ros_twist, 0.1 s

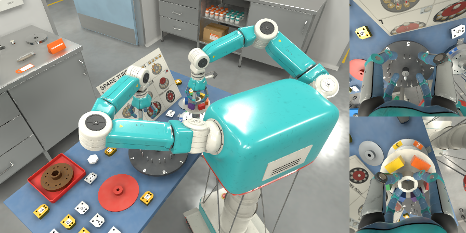R 340 112 165, 0 0 -100, -72 69 0, 34, tips 0 -24 122, 24 0 122, 0 24 122, -24 0 122. L 338 371 163, 1 0 -100, 88 -48 1, 60, tips 0 36 123, 37 0 123, 0 -37 123, -36 0 123. Base. Camera -421 544 908, 66 -28 -70, -40 -91 -2

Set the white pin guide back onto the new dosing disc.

right_twist: {linear: {x: -0.005, y: -0.002, z: -0.098}, angular: {x: 0.00, y: 0.01, z: -0.09}}
right_gripper: {position: 0.019}
right_thumb: {thumb_x: 0.000, thumb_y: 0.000, thumb_z: 0.000}
right_index: {index_x: 0.000, index_y: 0.000, index_z: 0.000}
right_middle: {middle_x: 0.000, middle_y: 0.000, middle_z: 0.000}
right_ring: {ring_x: 0.000, ring_y: 0.000, ring_z: 0.000}
left_twist: {linear: {x: 0.000, y: 0.000, z: 0.000}, angular: {x: 0.00, y: 0.00, z: 0.00}}
left_gripper: {position: 0.060}
left_thumb: {thumb_x: 0.000, thumb_y: 0.000, thumb_z: 0.000}
left_index: {index_x: 0.000, index_y: 0.000, index_z: 0.000}
left_middle: {middle_x: 0.000, middle_y: 0.000, middle_z: 0.000}
left_ring: {ring_x: 0.000, ring_y: 0.000, ring_z: 0.000}
cmd_vel: {linear: {x: 0.000, y: 0.000}, angular: {z: 0.00}}
